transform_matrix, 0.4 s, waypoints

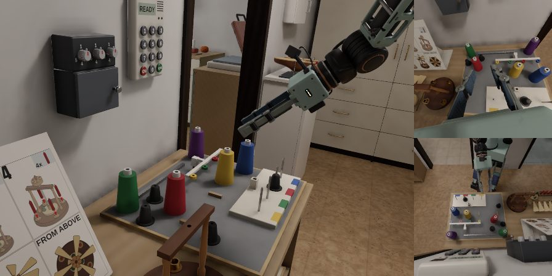R 496 138 260, 62 41 -67, 59 -80 5, 45. Base. Camera 4 717 499, 69 -63 -35, -65 -76 8
matrix: 0.514 0.594 0.619 0.496 0.431 -0.802 0.413 0.138 0.742 0.055 -0.669 0.260; gripper: 0.045
base: 0.000 0.000 0.000

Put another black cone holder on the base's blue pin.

matrix: 0.581 0.554 0.596 0.485 0.402 -0.832 0.382 0.138 0.708 0.017 -0.706 0.207
